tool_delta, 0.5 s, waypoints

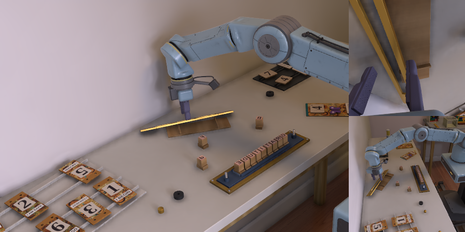R -43 747 1291, 4 99 -16, 21 -16 -96, 45. Camera 788, -5 50 86, 99 11 0

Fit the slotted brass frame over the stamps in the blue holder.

R500496521500500500499
